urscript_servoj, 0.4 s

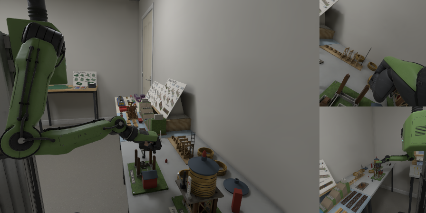R joints -20 29 117 -42 39, 440 -294 126, 34 1 -94, 92 -23 33, 0, tips 21 44 81, 17 47 124, 6 44 74, -10 40 66. Torso joints 830. Base. Camera 117 -920 524, 47 85 -26, 88 -48 3
servoj([-0.3577, 0.5114, 2.0377, -0.7356, 0.6883])
rq_move(255)
set_thumb([0.021, 0.044, 0.081])
set_index([0.017, 0.047, 0.124])
set_middle([0.006, 0.044, 0.074])
set_ring([-0.010, 0.040, 0.066])
set_torso([0.830])
set_base([0.000, 0.000, 0.0000])

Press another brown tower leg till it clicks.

servoj([-0.3520, 0.4872, 1.9833, -0.6862, 0.6649])
set_thumb([0.022, 0.045, 0.081])
set_index([0.016, 0.049, 0.125])
set_middle([0.006, 0.043, 0.075])
set_base([0.000, 0.000, 0.0002])
